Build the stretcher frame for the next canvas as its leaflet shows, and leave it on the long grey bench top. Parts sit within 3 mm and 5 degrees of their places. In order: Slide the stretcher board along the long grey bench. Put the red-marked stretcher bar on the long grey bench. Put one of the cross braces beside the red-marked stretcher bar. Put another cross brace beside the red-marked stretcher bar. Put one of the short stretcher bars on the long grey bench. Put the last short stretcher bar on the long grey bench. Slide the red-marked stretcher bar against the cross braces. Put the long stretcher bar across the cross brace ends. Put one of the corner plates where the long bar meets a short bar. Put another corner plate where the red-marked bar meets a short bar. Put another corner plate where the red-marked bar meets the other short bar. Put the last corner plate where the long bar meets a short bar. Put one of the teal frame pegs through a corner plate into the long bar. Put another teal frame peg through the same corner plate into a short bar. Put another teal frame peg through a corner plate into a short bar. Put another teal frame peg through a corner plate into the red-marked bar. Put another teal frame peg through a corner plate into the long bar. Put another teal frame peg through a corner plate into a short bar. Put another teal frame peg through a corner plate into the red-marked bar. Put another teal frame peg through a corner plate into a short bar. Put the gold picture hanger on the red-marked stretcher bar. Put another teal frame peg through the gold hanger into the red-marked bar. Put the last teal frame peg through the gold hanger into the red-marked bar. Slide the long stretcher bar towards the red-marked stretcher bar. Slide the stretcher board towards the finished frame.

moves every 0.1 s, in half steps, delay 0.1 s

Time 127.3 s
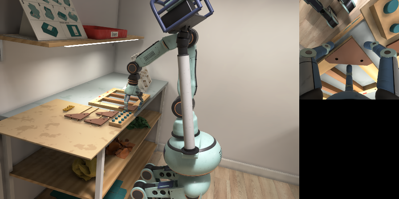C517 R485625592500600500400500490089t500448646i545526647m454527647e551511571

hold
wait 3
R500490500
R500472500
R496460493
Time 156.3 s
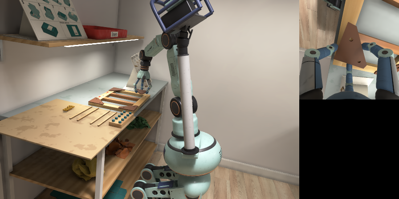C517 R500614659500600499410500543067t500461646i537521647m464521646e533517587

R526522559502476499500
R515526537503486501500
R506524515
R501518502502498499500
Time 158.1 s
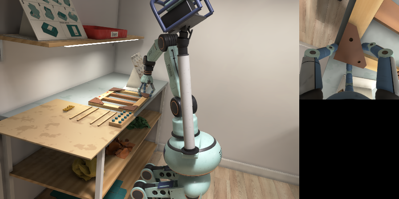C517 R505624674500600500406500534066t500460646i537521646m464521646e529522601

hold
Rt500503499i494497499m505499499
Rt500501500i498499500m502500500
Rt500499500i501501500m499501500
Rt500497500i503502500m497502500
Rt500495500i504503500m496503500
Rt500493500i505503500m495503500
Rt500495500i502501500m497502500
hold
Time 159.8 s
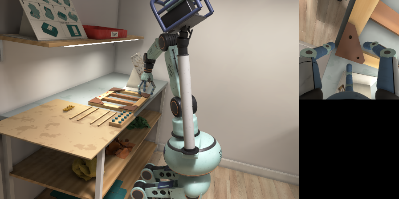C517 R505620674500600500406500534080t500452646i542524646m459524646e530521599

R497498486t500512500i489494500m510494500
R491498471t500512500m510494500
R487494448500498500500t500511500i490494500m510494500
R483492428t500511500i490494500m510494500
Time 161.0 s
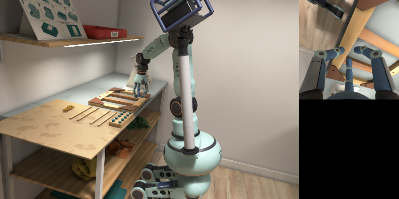C517 R494615629500600501405500532028t500478646i519511646m481511646e543512570

R474492394t500501500i498499500m502499500
R475490391t500499500i500499500m500499500
R480490393496498502500t500501500i498498499m502499499
R486488390t500500501i499500500m501500500
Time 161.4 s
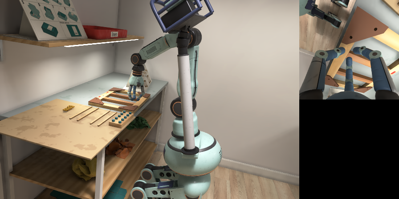C517 R488614606501600501405500531024t500480646i517510646m483510646e554511566

R492486389t500501500i498499500m502499500
R494486393t500501500
R496488396497498499500m500499500
R498492404t500502500i499499500m501499500
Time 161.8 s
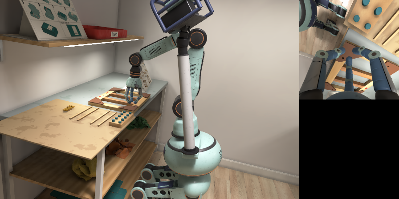C517 R486611585500600501405499531022t500480646i516509646m484509646e564511571

R498498422t500500501i502501501m498501501
R500506444i502501501
R500512470
R500516491
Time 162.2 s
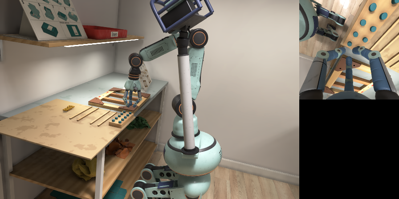C517 R486611565500600501405500530022t500481647i516509646m484509646e563511577

R497514499
R498508501
R500504500
hold
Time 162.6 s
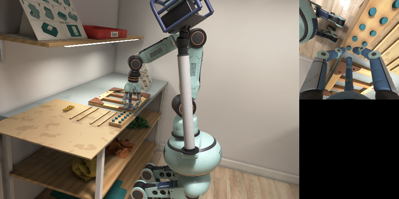C517 R486613564500600500405500530023t500481647i517509646m483509646e562511577

hold
R500518500
R500534500
R503536501
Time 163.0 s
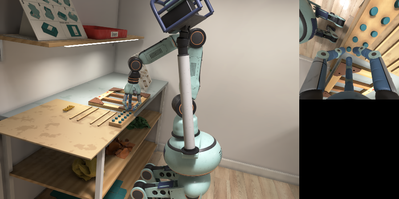C517 R486616564500600500405500530023t500481647i517509646m483509646e561511577

R503526501
R500514500
R500506500
hold
R500504500m500501501
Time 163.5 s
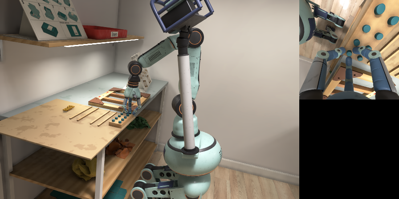C517 R486620564500600500405500530023t500481647i517509646m483509646e558511577

Rt500506500i496499501m503499501
hold
Rt500506499i496498500m504499500
Rt500501499i494498499m506498499
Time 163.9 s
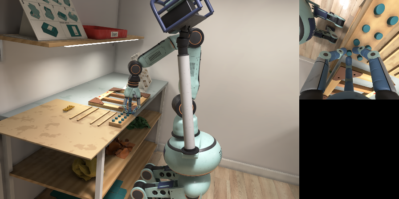C517 R486620564500600500405500530019t500485647i516508647m483508647e558511577

Ri494497499
Rm504498500
Ri494497499m499500500
Rm499500500
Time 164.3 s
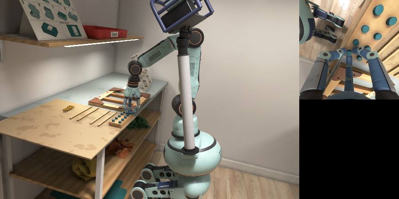C517 R486620564499600499405499530014t500485647i515508647m488507647e558511577

Ri494497499
Ri497499499m501499500
Rt500503499i494498497m504498498
hold
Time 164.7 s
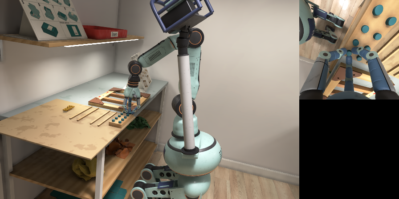C517 R486620564499600499405499530014t500485646i514507647m487507647e558511577

R503504501
R501494502i496498499
R501484502m503497499
R500468500i497498499
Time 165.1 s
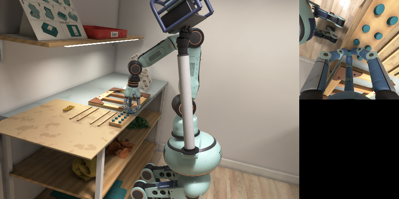C517 R486619564500600500405500530012t500486646i512507647m488507646e558511577

R501458502
R500460518
R502468538
R504478563
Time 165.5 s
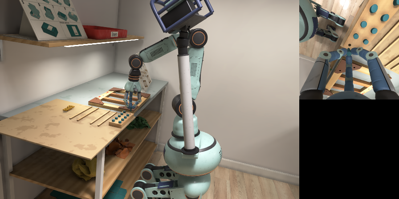C517 R486611567500600500405500530012t500486646i512507647m488506647e563511577

R506486585
R507494596
R506498598
R507504591
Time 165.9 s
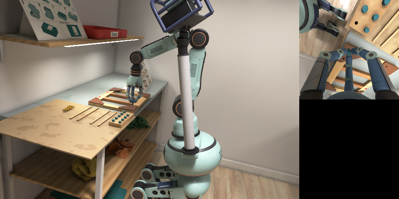C517 R488609585500600499405500530012t500486646i512507647m488506647e565511570

R505510579
R504516555
R501520533
R501518515
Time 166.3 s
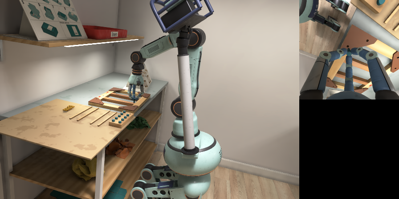C517 R489611600500600499405500530012t500486646i512507647m488506647e559511565

R500514504
R502508499
hold
R500500500
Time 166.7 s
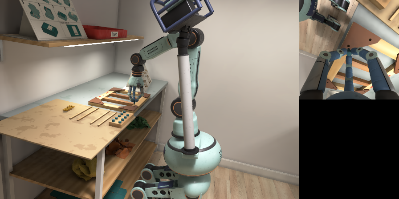C517 R489614601500600500405500530012t500486646i512507647m488506647e557511566

hold
hold
R501510497
R503518494
R504520495
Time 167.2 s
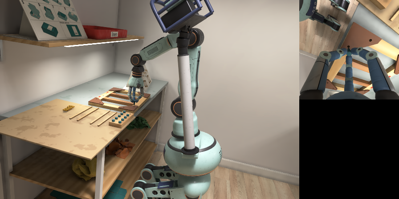C517 R489615601500600500405500530012t500486646i512507647m488506647e556511566

R502518499
R500512500
R500508500
hold
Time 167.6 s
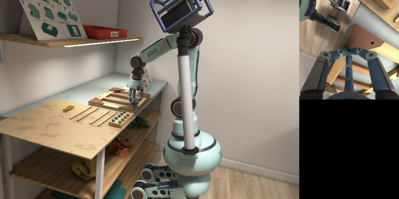C517 R489618600500600500405500530012t500486646i512507647m488506647e555511567

hold
hold
R500506500
R500512500
R503514501
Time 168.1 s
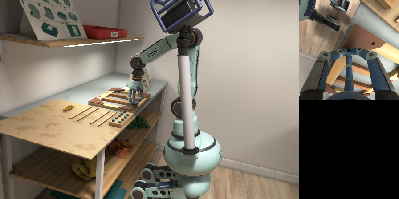C517 R489619600500600500405500530012t500486646i512507647m488506647e555511567

R503512501
hold
hold
hold
Rt500501499i499499499m502499499
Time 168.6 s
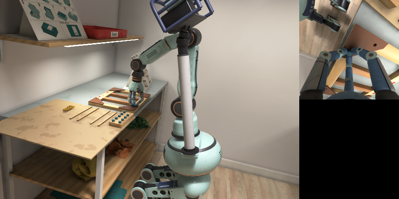C517 R490621600500600500405500530012t500486646i512507647m488506647e554511567

Rt500500499i499500500m501500500
Rt500498500i502501500m498501500
Rt500496500i504502500m496502500
Ri504502500m496502500
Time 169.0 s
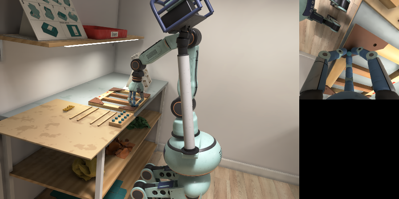C517 R490621600500600500405500530015t500484646i514507647m487507647e554511567

Ri503502500
Rt500499500m498501500
Rm499501500
R500492500
R499478498
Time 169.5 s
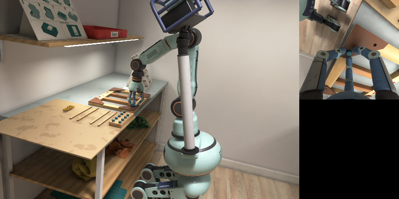C517 R490621600500600500405500530022t500481646i517509647m483509647e554511567

R494470485
R487468462
R476474436500498500500
R466482414
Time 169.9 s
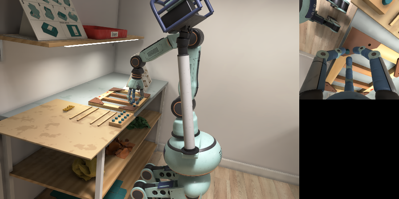C517 R488616596500600500405500530023t500481646i517509647m483510647e558511567

R464492401
R465500403
R469508415
R477520433
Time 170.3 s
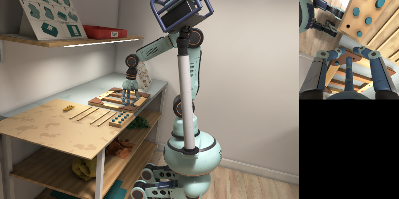C517 R481613577500600501404500529023t500481646i517509647m483510647e558511573

R484526456
R494530480
R500526496
R501518502
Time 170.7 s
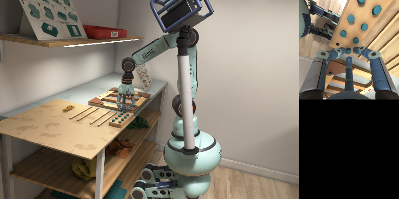C517 R477618567500600500404500529023t500481646i517509647m483510647e551511575

R501510502
R500506500
Ri499501500
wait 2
Rt500504500i496499500m504498500
hold
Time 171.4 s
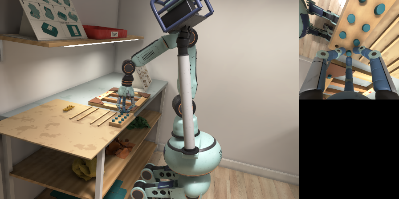C517 R477620567500600500404500529022t500481646i517509646m483509646e550512575

Rt500504500i495498500
Rt500504500i495498500m505498500
Rt500504500i496498500
Rt500499500i495498500m505498500
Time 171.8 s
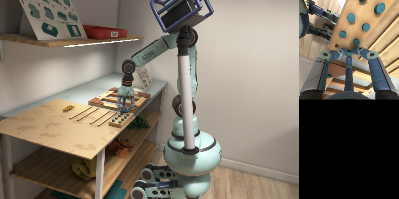C517 R477620567500600500404500529016t500486646i514508647m484508647e550512575

Ri499500500m506497500
Rm506497499
Ri500500499m507497499
Rm507496499
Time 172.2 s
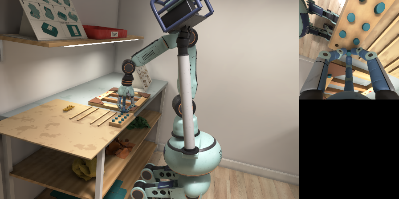C517 R477620567499600500404499529015t500485647i512507647m485508648e550512575

hold
Rm508496499
Rm509496498
hold
Rm510495498
Rm507497497
Rt500503499i496498498m509496495
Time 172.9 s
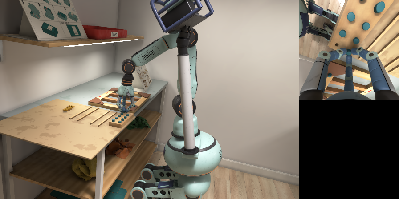C517 R477620568499600501404499529014t500484647i512507647m487507650e550511575

hold
R501502497m506497497
R502490499t500503499m505497498
R502474499i496498498
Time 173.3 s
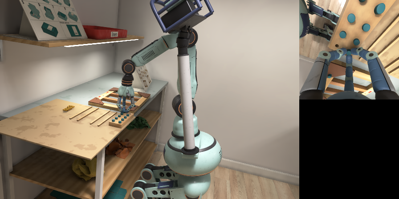C517 R477620567500600500404500529012t500485647i512507646m490506647e550512575

R500460500
R498462510
R496474527
R494486548
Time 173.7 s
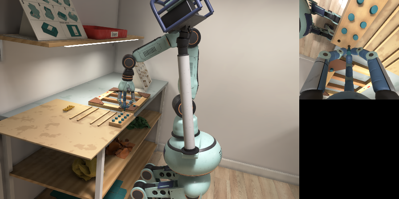C517 R477612569500600500404500529011t500485647i512506646m490506647e554511575

R491490570
R490494580
R491500577
R492504563
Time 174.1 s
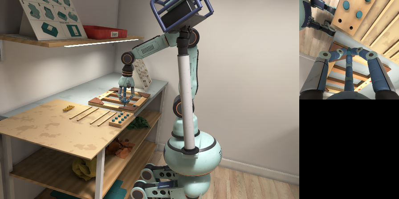C517 R475610583500600499404500529011t500485647i512506646m490506648e553511573

R494510544
R495512525
R498512510
R501508502
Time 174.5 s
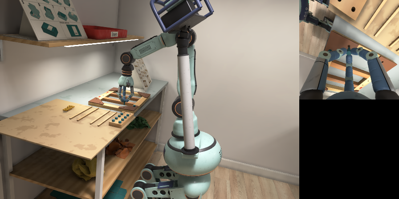C517 R474612592500600499404500529011t500485647i512506646m490506647e549511572

R500506500
hold
hold
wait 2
R500510500
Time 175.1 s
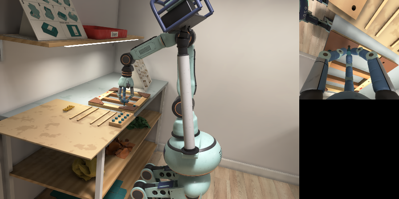C517 R474614592500600500404500529011t500485647i512506646m490506647e549512572

R501520502
R501520502
R500516500
R500512500
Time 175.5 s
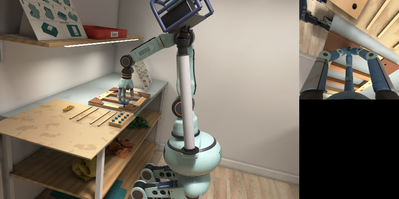C517 R474617592500600500404500529011t500485647i512506646m490506647e547512572

R500508500
hold
hold
hold
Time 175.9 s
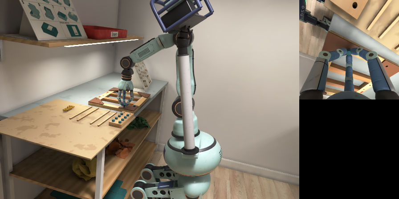C517 R474619592500600500404500529011t500485647i512506646m490506648e546512572

R499510498
R499518498
R497514499
hold
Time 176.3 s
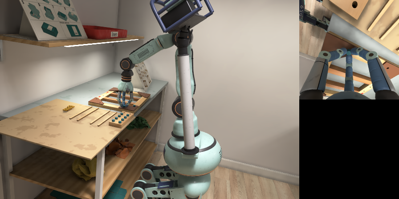C517 R474621592500600500404500529011t500485647i512506646m490506647e545512573

R500500500
hold
Ri497498499m503497499
Rt500501500i499499500m501499500
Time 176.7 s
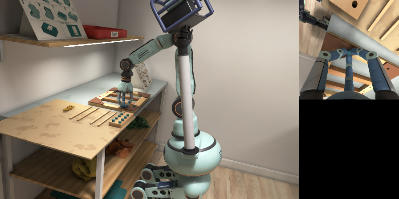C517 R474621592500600500404500529011t500485647i512506646m490506648e544512573

Rt500499500i501501500m499501500
Rt500497500i503502500m497502500
Rt500495500i504503500m495503500
Ri503502500
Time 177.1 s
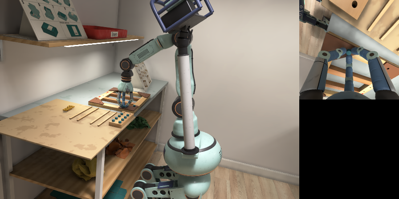C517 R474621592500600500404500529016t500482647i514508647m488507648e544512573

Rt500499500
hold
R500498500m499500500
R500490500
R501478497m497502500
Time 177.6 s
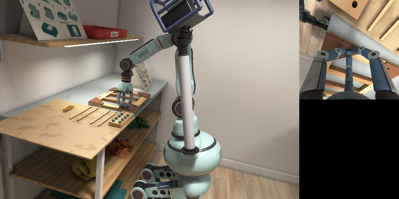C517 R474621592500600500404500529022t500480647i516509647m485509648e545512573

R505472484m498501499
R508472467m499501499
R515476443
R519484425i500501500
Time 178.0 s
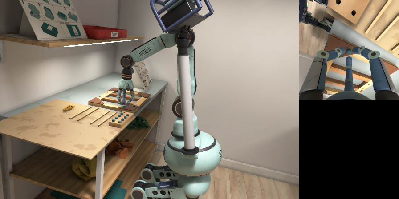C517 R475615588500600500404500529023t500480647i517509647m483510647e549511572

R525492413
R524496411
R522500412
R521504419
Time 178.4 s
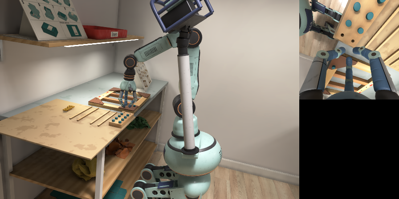C517 R480613570500600501404500529023t500480647i516510647m483510647e556511575

R518514439
R511522456
R506528477
R501528493
